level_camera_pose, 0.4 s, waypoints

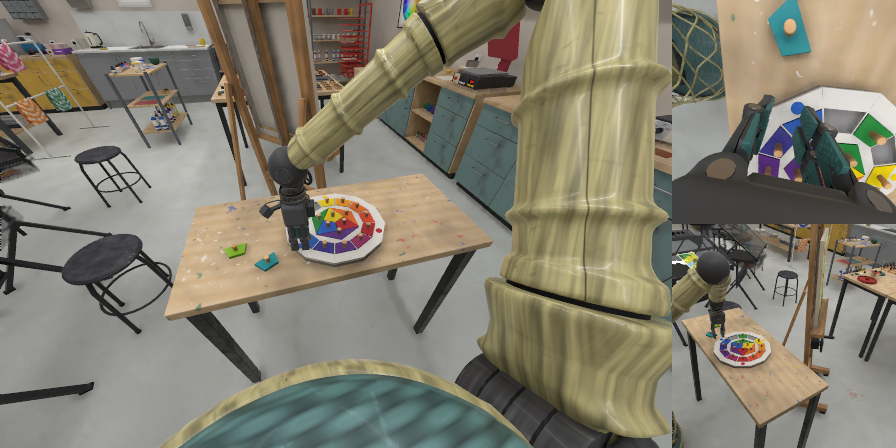R -103 474 444, 1 100 0, -7 0 100, 36. Base. Head -21 43. Camera 1349, 0 68 73, 100 0 0
R474618361501600500493500600036 B500500500 E500500

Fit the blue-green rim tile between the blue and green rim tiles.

R450621356500600500533500594036
